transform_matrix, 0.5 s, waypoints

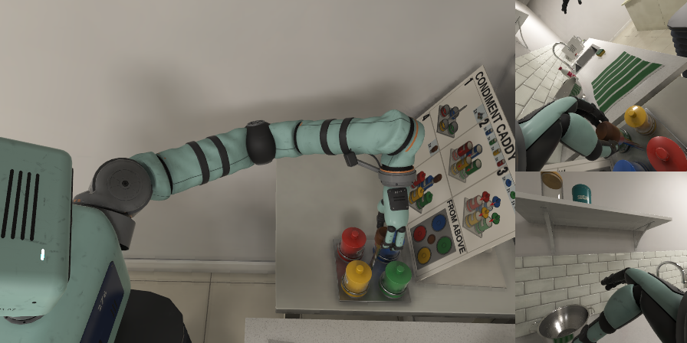R 461 -207 347, 68 53 -51, 73 -58 37, 81, tips 13 -10 103, 18 89 104, 3 89 105. L 565 264 153, 0 1 -100, -23 97 1, 28, tips 14 -18 105, 20 -59 105, 5 -59 105. Base. Camera 387 -188 874, -9 63 -77, 99 13 -2
right matrix: 0.102 0.725 0.681 0.461 0.621 -0.581 0.526 -0.207 0.777 0.369 -0.510 0.347; gripper: 0.081; thumb: 0.013 -0.010 0.103; index: 0.018 0.089 0.104; middle: 0.003 0.089 0.105
left matrix: -0.973 -0.232 -0.004 0.565 -0.232 0.973 0.007 0.264 0.002 0.008 -1.000 0.153; gripper: 0.028; thumb: 0.014 -0.018 0.105; index: 0.020 -0.059 0.105; middle: 0.005 -0.059 0.105
base: 0.000 0.000 0.000

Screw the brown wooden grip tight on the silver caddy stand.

right matrix: 0.102 0.725 0.681 0.460 0.621 -0.581 0.525 -0.206 0.777 0.370 -0.510 0.347
left matrix: -0.244 -0.970 -0.009 0.564 -0.970 0.244 -0.002 0.263 0.004 0.008 -1.000 0.152; thumb: 0.012 -0.021 0.105; index: 0.020 -0.057 0.105
